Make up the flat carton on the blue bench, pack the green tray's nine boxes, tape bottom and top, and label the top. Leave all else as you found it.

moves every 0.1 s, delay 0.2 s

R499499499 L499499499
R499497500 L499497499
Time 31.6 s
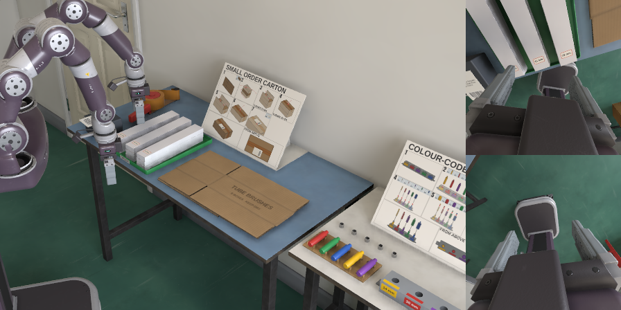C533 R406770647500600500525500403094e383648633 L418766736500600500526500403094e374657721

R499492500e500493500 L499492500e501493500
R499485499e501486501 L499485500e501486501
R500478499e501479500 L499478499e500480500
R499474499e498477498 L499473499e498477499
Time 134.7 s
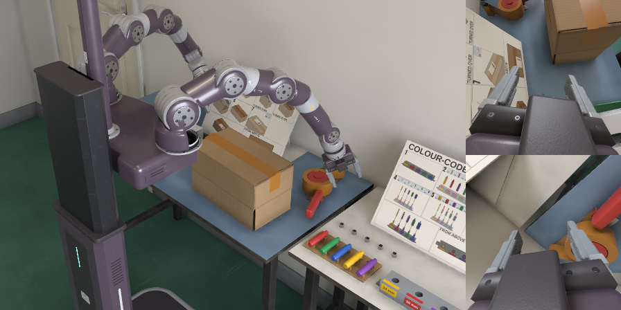C533 R606786666546587519414549484080e534686635 L488763745547564439415514449080e435677741

R536467495490480470500e501503492 L461526513490487504500
R531465497488483470500e503501495 L476516507494492503500
R525466501487483471500e502502496 L491505502
R516469508488481474500e501502496
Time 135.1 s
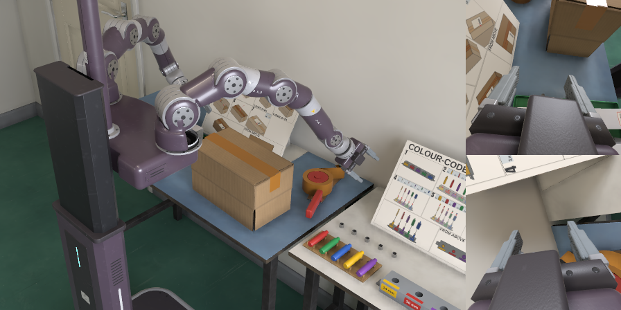C533 R620774665569568526445572457080e535685632 L473774751555558440426502433080e426686747

R506474515489477479500e501501495
R495479520490471483500e503500490
R485484521492465487500
R477490519492461489500
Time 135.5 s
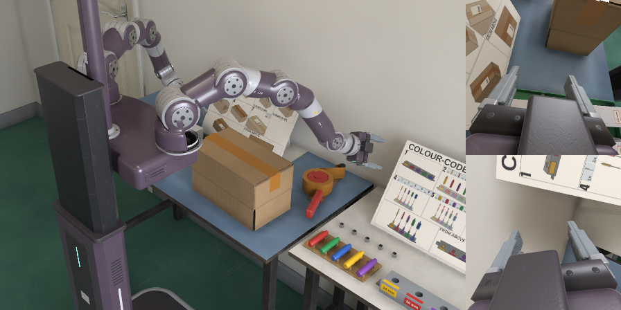C533 R627762668581545538490574433080e536685630 L471775752556557440427500431080e424687747

R472495515491460490500
R468498509490462491500
R464499504489464490500
R461499500489466489500
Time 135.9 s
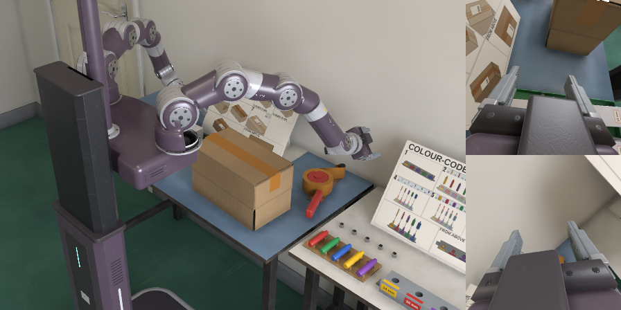C533 R620757676559540570540561432080e539684624 L471775752556557440427500431080e424687747

R457499498489466489500
R454500497489466489500
R451501496490466489500
R449502494492466489500
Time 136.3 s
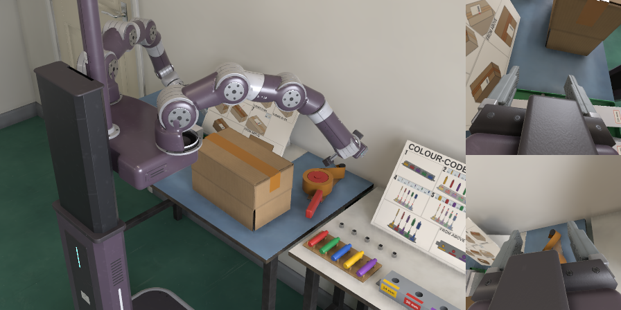C533 R601757677522548585582538457080e540680619 L471775752556557440427500432080e424687747

R448502493493465489500
R448502491494464490500
R449502489495464491500
R450500487498464491500
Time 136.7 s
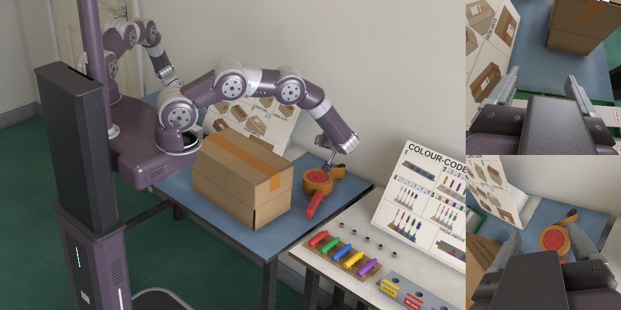C533 R583758676493556583598521494080e539676618 L471775752556557440427500432080e424687747

R450498486501463492500
R452491487506464495500
R455487490509467497500
R472490494507480499500
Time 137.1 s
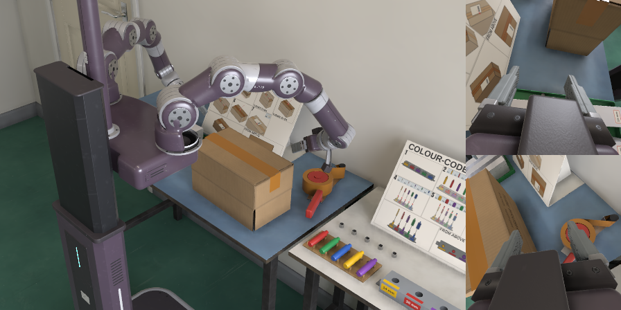C533 R562758671462562569590507543080e538672621 L471775752556557440427500432080e424687747

R488495497
hold
hold
hold
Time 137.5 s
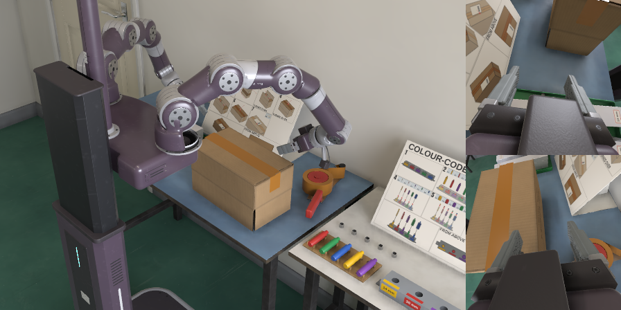C533 R550755668445558560573499568080e537671622 L471775752556557440427500432080e424687747

hold
L499500500
L499500501
hold
L499499500
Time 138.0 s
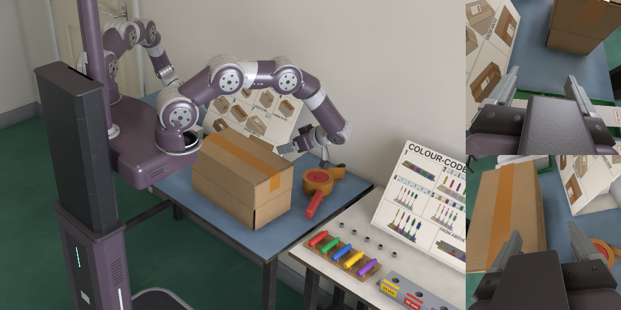C533 R550755668444558560573500569080e537671622 L471775752556557440427500432080e424688747

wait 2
B497497499
B489490497
B477480494
B467471492
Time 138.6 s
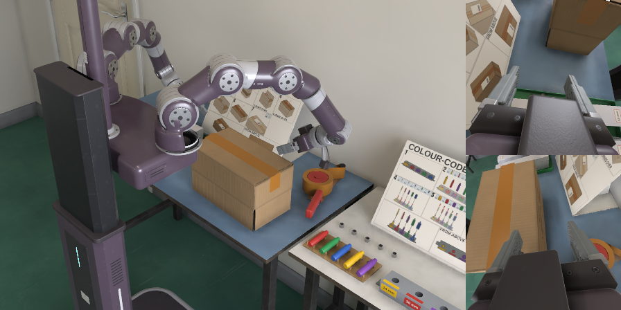C533 R550755667444558560573500568080e537671619 L471776751556557440427500432080e424688745

B461464490
R500499495 B459463489
B462466490
B469472492
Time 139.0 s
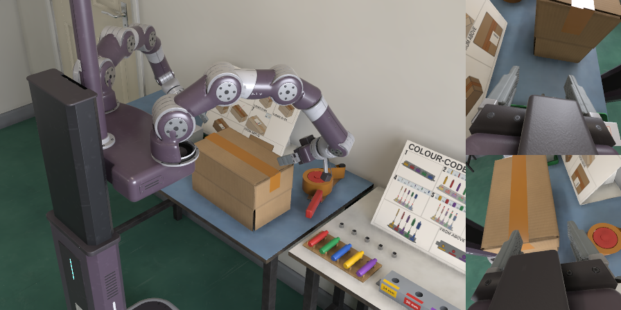C533 R549755648446558561574500567080e536671602 L472775733555557439426500433080e425687729

B479481495
B491492498
hold
hold
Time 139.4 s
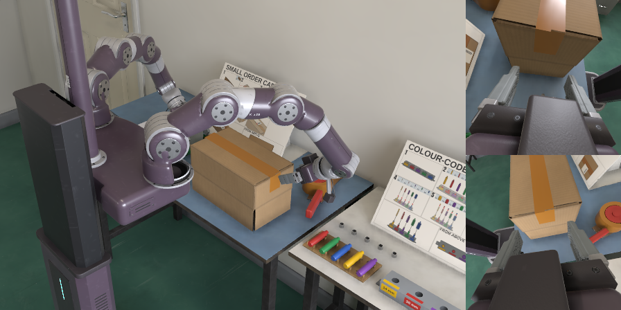C533 R549755626447557563576500565080e534671581 L474775713553558438424500435080e427688711

hold
hold
hold
hold
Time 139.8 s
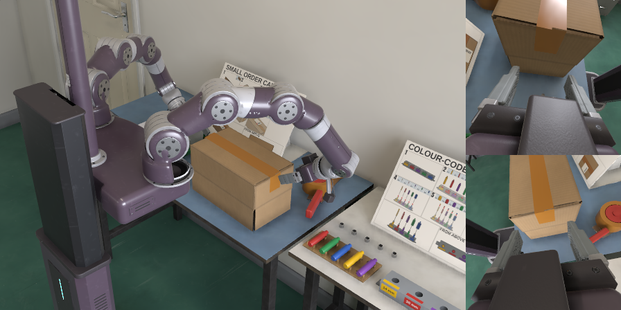C533 R549755627447558562576500565080e534671581 L474776714553557438424500435080e427688711

hold
hold
R499501500 L499502500
R499507499e500509500 L499507499e500509500
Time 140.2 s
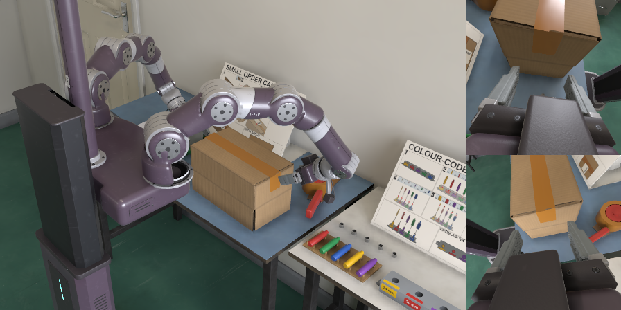C533 R549755626447558562576500565080e534671581 L474775713553557438424500435080e427688711

R499514499e500516500 L499513499e500516500
R499516499e500518500 L499516499e500518500
R499511499e500513500 L500511499e501513500
R499504499
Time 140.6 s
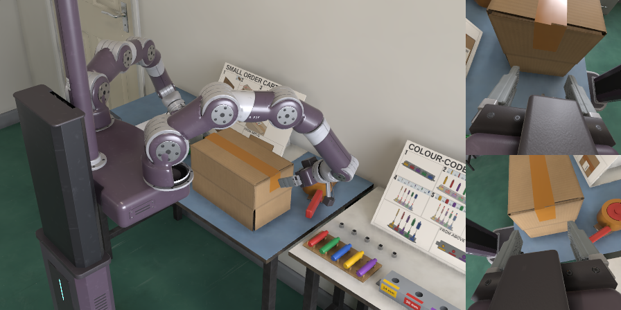C533 R549760626447558562576500565080e534677581 L474780714553557438424500435080e427693711

hold
hold
hold
hold
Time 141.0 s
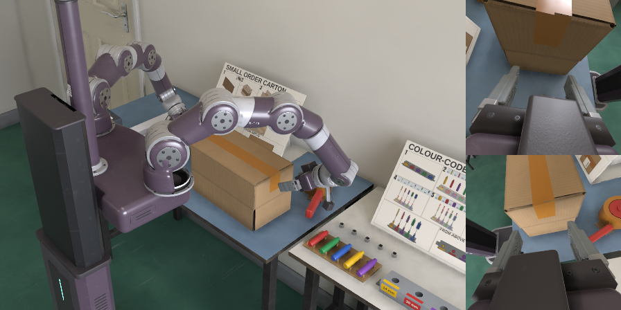C533 R549762626447558562576500565080e534678581 L474782713553557438424500435080e427694711

R500519500 L500500499
R500539499 L501500498
R499548499
R500544499
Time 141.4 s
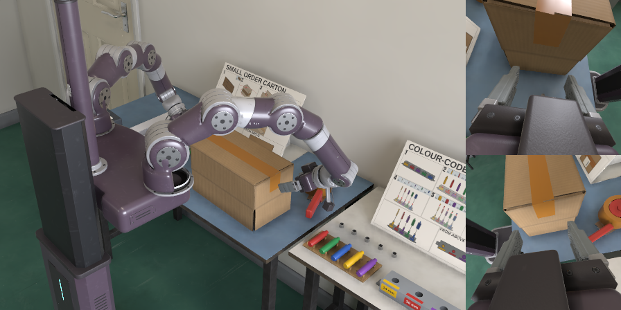C533 R549764626447558562576500565080e534680581 L474782713553557438424500435080e427694711

R499527499
hold
hold
hold
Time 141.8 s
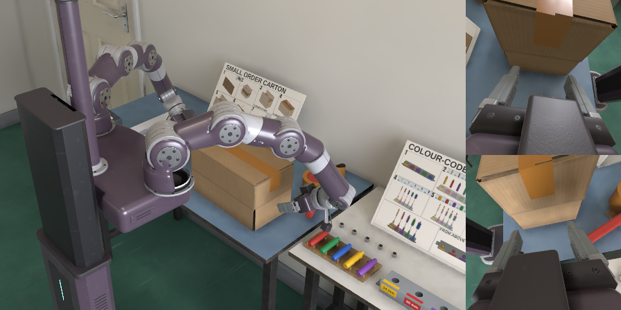C533 R549782626446557562576500565080e536696581 L474782713553557438424500435080e427694711

L499499499
hold
R500499499
R500499499
hold
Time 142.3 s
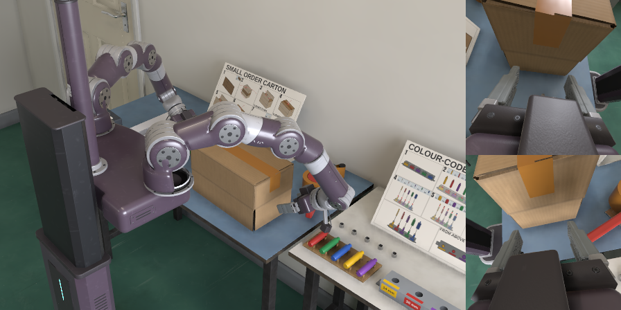C533 R549782626447558562576500565080e536696581 L474782713553557438424500435080e427694711

hold
R494500510501499502500 L505499493499499499500
R488500520503499503500 L512499486497499497500
R485500525504499503500 L514499483496499497500
R485499523503499502500 L513499483497499497500
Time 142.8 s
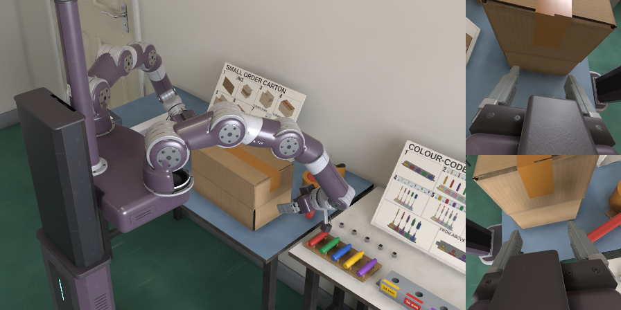C533 R548782627446557562576500565080e536697582 L475782712554557438424500435080e428694710

R487499517502499502500 L511499486498499498500
R490498511502500501500 L508499489
R492499508502500501500 L506499491499500499500
R493497507502500500500 L505497493500500497500
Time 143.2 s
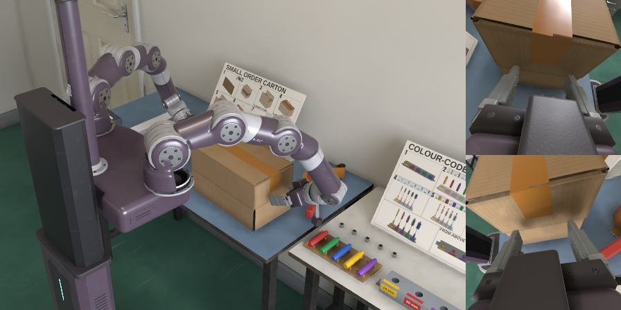C533 R542782638443552564574500567080e534698588 L481782705557552436425500434080e432695708

R495487505507500495500 L503487496504500492500
R497477503514500489500 L500476499510500485500
R497476504519499484500 L498476499514500480500
R497481505522498481500 L497481499517501477500
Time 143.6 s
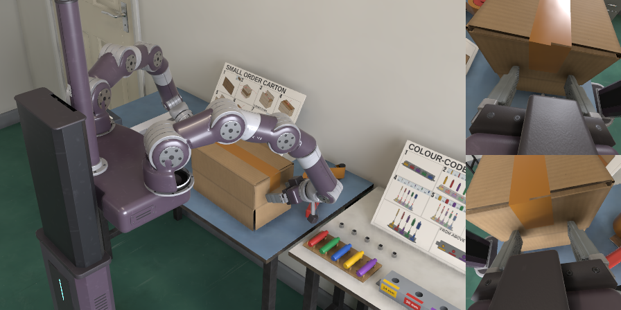C533 R540780640444550566574495567080e534696589 L483780703560550437426505433080e432693708

R497487505523498480500 L498487500518502475500
R497491506523498481500 L498491500518502475500
R496493506524497481500 L498494500519502475500
R496495505523497480500 L497496499519502476500
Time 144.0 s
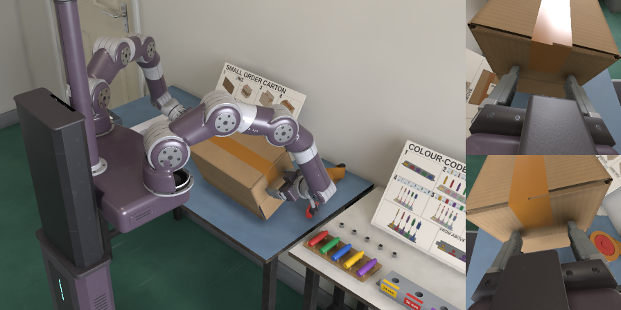C533 R540772642455542579566456561080e532690586 L482772704575541448434543439080e427686707

R495495504523497479500 L497496498519502476500
R495495504523496480500 L497495498520502476500
R494495504523496480500 L496495498521503476500
R494495504523496479500 L496495498521503477500
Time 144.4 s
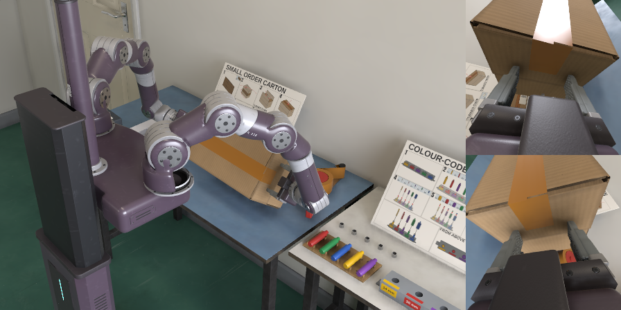C533 R540770643462526589545421543080e531694584 L481770705586525456455578457080e422692708

R494495503523496479500 L496495498521503478500
R493495502522495479500 L495494497521504478500
R493494502521492480500 L495494497520506479500
R493494502520489480500 L495495497520509480500
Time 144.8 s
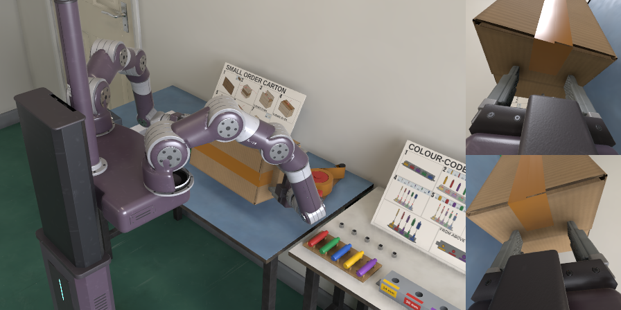C533 R538768645461506592511401511080e530705583 L479768705590506457488599489080e419701707

R493495502518488479500 L495495496521511481500
R493495501517487478500 L495495496522512483500
R492497501516486478500 L495497496523512485500
R492499500515486477500 L494499496523512485500
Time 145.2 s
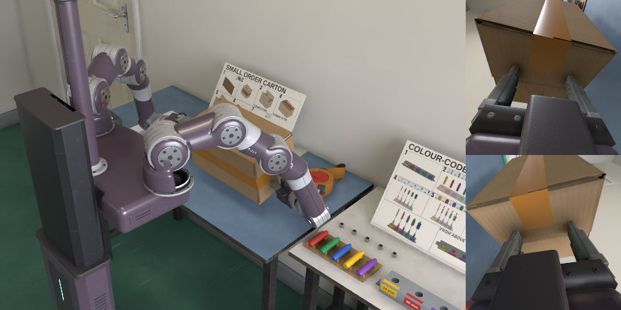C533 R536766645449496586484402486080e529712585 L477766705585495447515598515080e419707707

R493503499513486477500 L493503496524513487500
R494508499512486476500 L492508496525513489500
R494513498511487474500 L492512497526512490500
R494516497510488474500 L492515497526510491500
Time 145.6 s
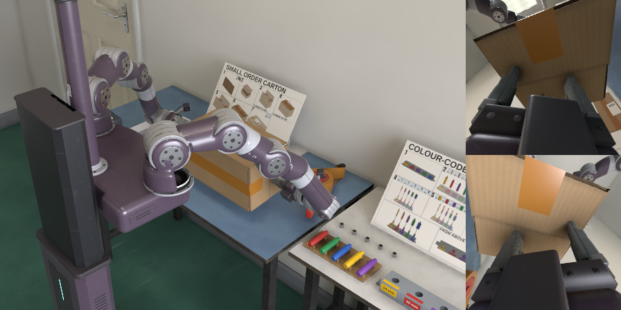C533 R533767646429501570456421457080e528718590 L474766703571501429543579544080e420710707

R494517496509490473500 L491517497527509492500
R493519495510491473500 L490519497528508492500
R493520496511493472500 L490521497529506491500
R492523497511494472500 L490523495528504490500
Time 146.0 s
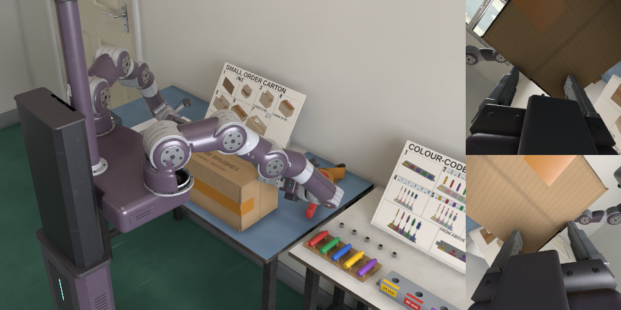C533 R531773645422518560441446440080e527718591 L471773702562518424558555560080e421708706

R492524497511496473500 L491524495528502490500
R492524497511497475500 L492525495527501491500
R495523498507498483500e496495499 L496525495519500495500
R496523499503499491500 L498523496509500498500
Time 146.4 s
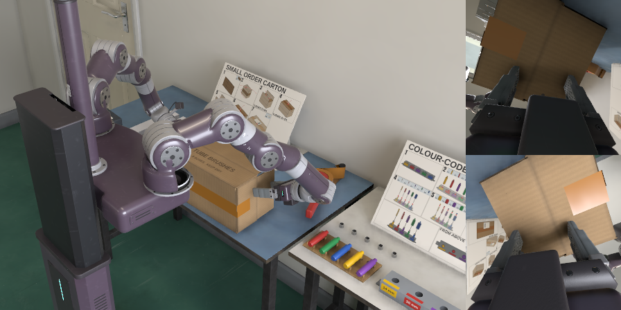C533 R528782643429540559432484429080e523712591 L467782701562539432568517571080e419703704

R498521500 L500519499
R500516500 L500515500
R504509497 L497508503501499500500
R508501492 L491501507
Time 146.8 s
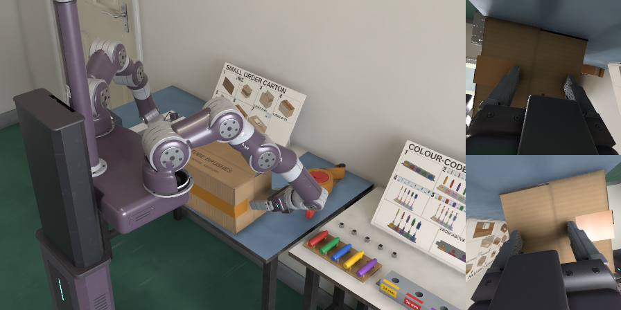C533 R527791643435547560432500427080e522714591 L465791701564546438569501572080e417706702

R512493488 L487494510
R512489487 L486490512
R513486487 L486485513
R513484487 L487484512
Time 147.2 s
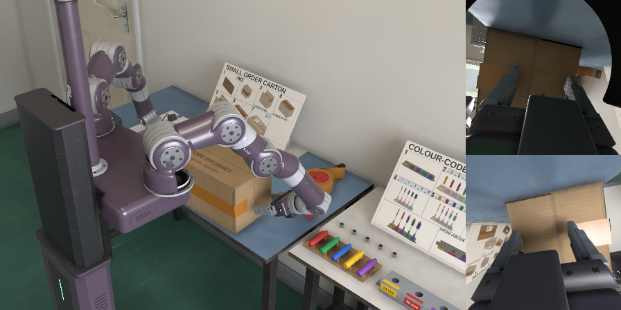C533 R530793640436547560432500427080e523716589 L462793703564546439569500573080e415708703

R508489491 L492489507
R502495497
L499499499
hold
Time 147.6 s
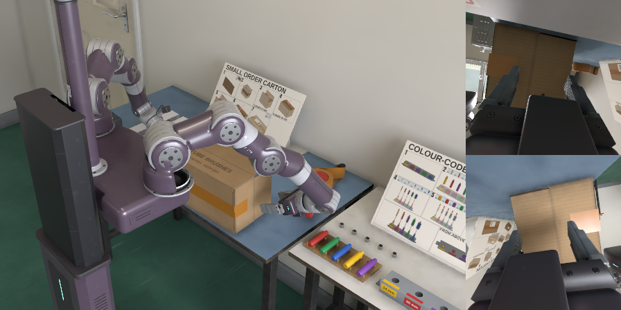C533 R535788635436547561431500427080e525713586 L457787708564547439569500573080e412704705

R499498499499500502500 L499498499498500501500
R495489499495501512500 L500489495489499504500
R491479500491503522500 L501479491478498508500
R490476500488504527500 L500476490472497510500
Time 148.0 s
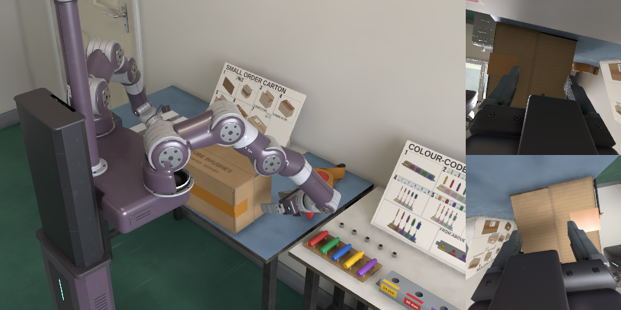C533 R535787635435547560431499427080e525713586 L457787708564546439569502573080e412704705

R490477499488504529500 L499477491470497510500
R490480497489505529500 L498479491471495509500
R491482497490507528500 L498481491471493508500
R491485496490509527500 L497485492471491508500
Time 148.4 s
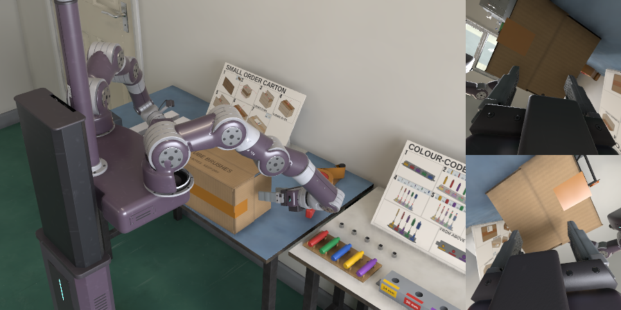C533 R532779635424530558435463434080e528714587 L457778705561530427563537568080e413706708

R491489496490511527500 L496490492472489508500
R491493496489512527500 L496494492473488509500
R492497495489512525500 L496496492474488509500
R493501494488513524500 L496500492475487510500
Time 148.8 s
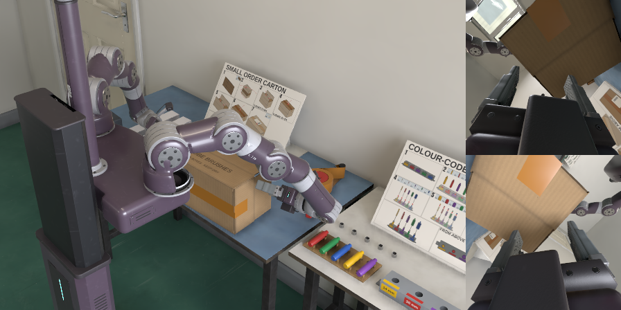C533 R528773634424508565450430449080e529717585 L456772702568507427548570552080e410710708

R492505494486514523500 L495505492476486512500
R492508494485515522500 L494508491477485514500
R491510495484515521500 L495510490478485515500
R489513496482515520500 L497514489479485516500
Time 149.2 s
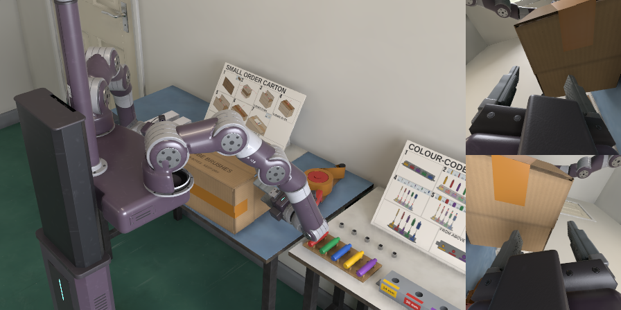C533 R525774632441495580476406476080e528716578 L454773698583494445523594525080e402713707

R487515497482514518500 L498516487481486516500
R487513500486511513500 L501513487485489514500
R488508503491507508500 L504508488491493509500
R488504506495503504500 L507504489496497505500
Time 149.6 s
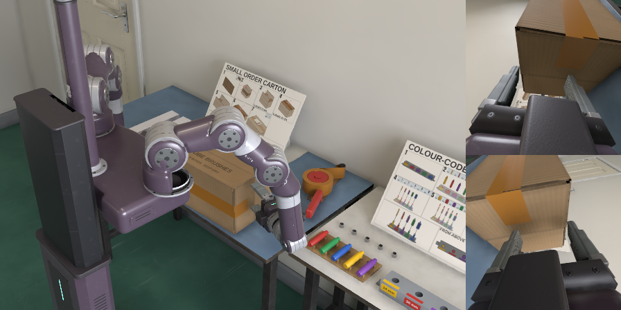C533 R521779631459500591500400500080e527713575 L453779694593500463500600500080e398712706

R490501507498501501500 L508501490499499502500
R493500505
hold
R493500504 L504501494
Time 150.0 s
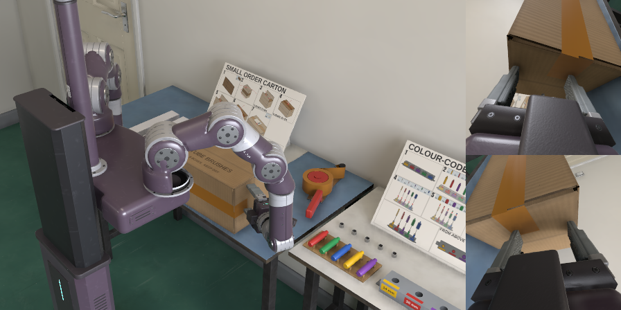C533 R517781632465506594507401509080e526711575 L455781691595505470492599491080e399710705

hold
R493498504 L504499494
R494490504504497499500 L505491495504503498500
R495482504508494496500 L505483495508506495500
R495480505513491491500 L505482495513510490500
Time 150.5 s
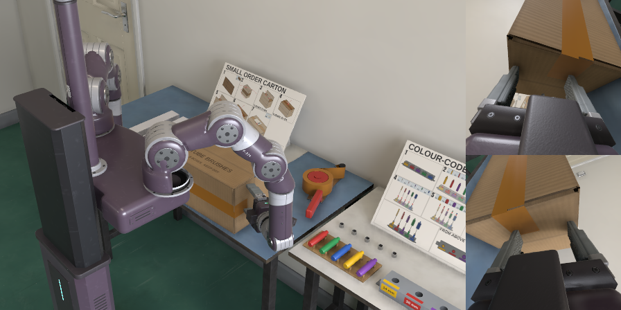C533 R517781632465507593506401510080e526709576 L455780691595504470493599491080e399710705

R495483506516488487500 L505485496517513487500
R496489506517486484500 L506491496519514486500
R496494505517486483500 L506495496521513487500
R496497505516486482500 L506498497522513488500
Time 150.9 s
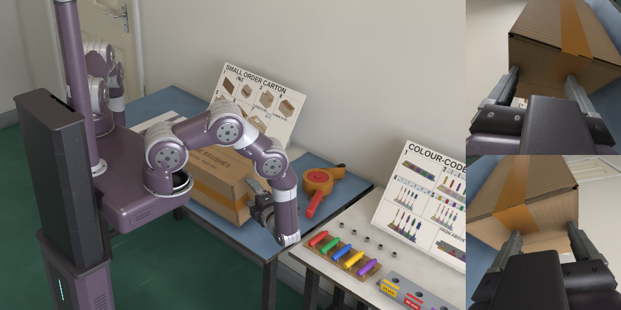C533 R517775633455499589492400495080e527709578 L456774691591496459507600506080e402709706

R497499505515486481500 L506501497522513488500
R497502505514487480500 L506504498523512489500
R497504504513487479500 L505506498523512490500
R498506504511488479500 L505508499524511492500
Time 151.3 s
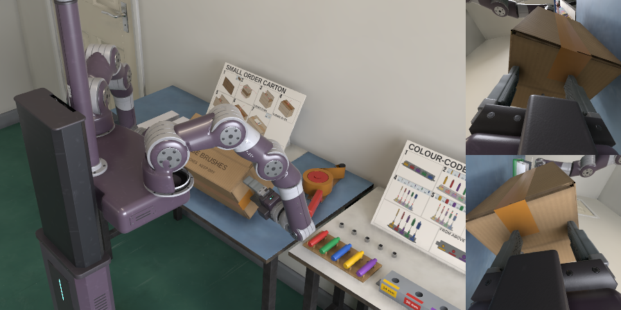C533 R518774635434497575467412467080e527715584 L457773691578494438533588533080e409712706

R500509503511488477500 L504510500525511492500
R499512503510489477500 L504512500525510493500
R500513503510489476500 L504514500526509494500
R500515504509490475500 L504516501527508494500
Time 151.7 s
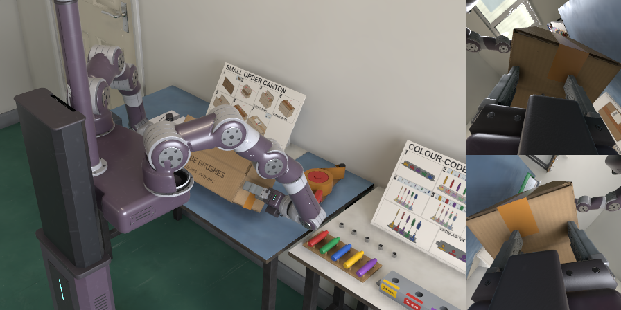C533 R519777636423510563448433447080e526715587 L459777692566508426551567553080e413711706

R500517504509492474500 L505518501527506494500
R500519504509493474500 L506520501527505494500
R500521505508494475500 L506522501526504494500
R499522505507496479500 L505522501523502495500
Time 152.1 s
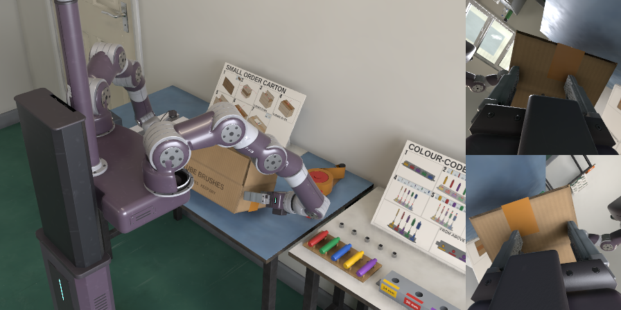C533 R521783637423528557437458435080e526713589 L459783694560527425563542566080e415707705

R498522504505497484500 L505522500517501497500
R496519502503498491500 L504520498509500498500
R496516501 L503516497504500499500
R499509498 L499509500
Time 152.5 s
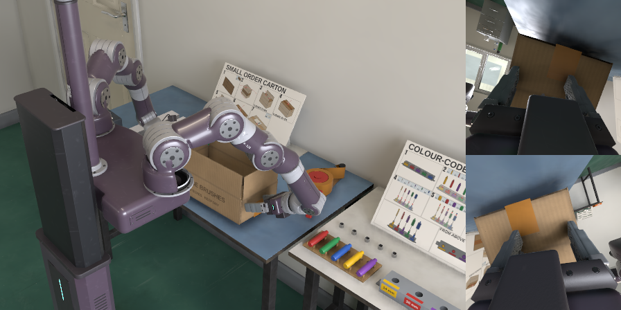C533 R523792638432545557431485429080e523712590 L460792695560545433568515571080e416706703

R503503493 L494502504
R510496489 L489495510
R513490487 L487490512
R513485487 L486486512
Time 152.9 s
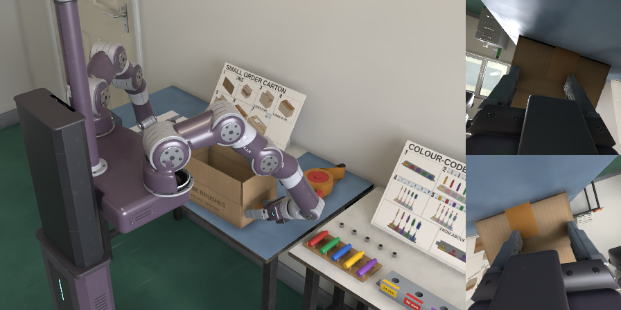C533 R523797637432546557431488428080e523715589 L459796696560546435569512572080e416709703

R513484487 L486484511
R508489491 L491489507
hold
hold
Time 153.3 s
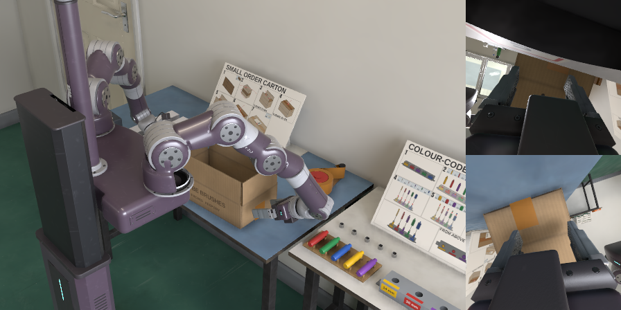C533 R529791631432547557431488428080e526712586 L454791702560547435568512572080e411705705

hold
hold
hold
R510500502496514497514 L502496506499488509484
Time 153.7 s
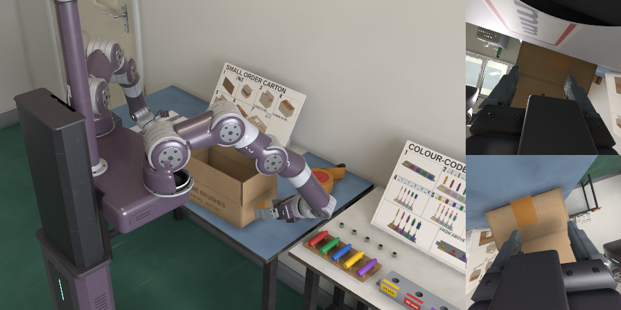C533 R530791631432547557432488428080e526712585 L453791702560547435568512572080e411705705

R523499505493528495500 L504494513498476516500
R529492505496534496500 L505492514496469515500
R531486504500535498500 L506492514494467510500
R534481501502536500500 L506492516493466506500
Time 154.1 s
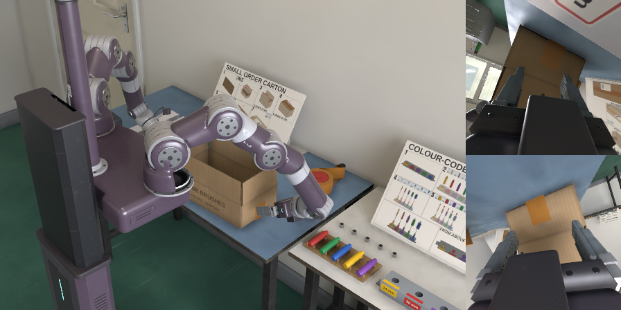C533 R536790632451553569415487449094e525706583 L455789706566554449548522585064e410699705

R536477497504536501500 L506491516492466503500
R538475491505536501500 L505491516490466501500
R539474485506536501500e481483486 L505491516489466498500
R540473477507536501500 L504490516490466496500
